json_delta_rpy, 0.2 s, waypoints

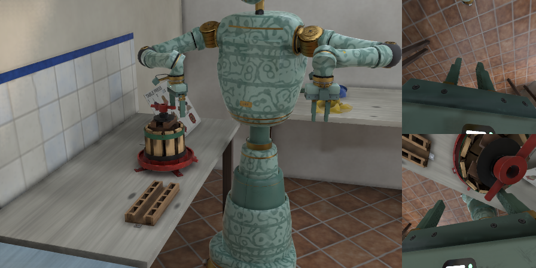R 375 -203 270, 0 1 -100, -56 -83 0, 110. L 341 393 326, -1 0 -100, -48 88 0, 32. Base. Camera 1781 845 821, -78 -52 -35, -55 84 -2

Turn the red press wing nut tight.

{"right": {"position": {"x": 32.1, "y": 5.6, "z": -0.3}, "rotation": {"roll": 0.1, "pitch": 0.2, "yaw": 0.2}}, "left": {"position": {"x": 0.8, "y": 0.1, "z": -0.6}, "rotation": {"roll": -0.1, "pitch": 0.3, "yaw": 0.0}}, "base": {"forward": 0.1, "left": -0.2, "turn_left": 0.0}}
